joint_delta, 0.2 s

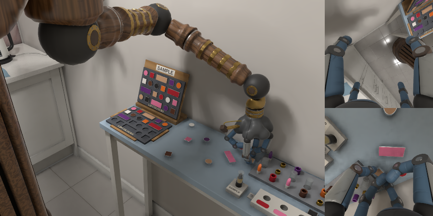R joints -9 84 115 105 103 62 86, 500 -620 24, -1 -10 -99, 99 -11 0, 25, tips 0 -22 179, 34 0 132, 0 22 179, 17 0 149. L joints 54 100 -87 110 -80 90 -34, 642 257 329, 0 0 -100, 0 -100 0, 195, tips 0 110 179, 110 0 179, 0 -110 179, -110 0 179. Torso joints 415. Base. Camera -353 -693 709, 76 39 -52, 46 -89 0

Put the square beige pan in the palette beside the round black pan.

R500500500500500500500496t500504500i500500500m500497500r500500500 B500500500
